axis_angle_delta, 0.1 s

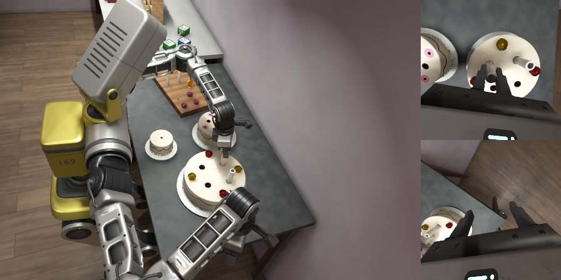R 360 -404 269, 12 -8 -99, -57 -82 0, 80. L 460 -10 170, 20 -7 -98, -33 -95 0, 20. Base. Camera 105 -681 1062, 26 62 -74, 96 -23 14

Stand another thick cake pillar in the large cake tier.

right position: 0.0 0.0 0.0
left position: 0.0 0.0 -3.2; rotation: 0.22 0.87 -0.43 0.1; gripper: 1.3
base: 0.0 0.0 0.0
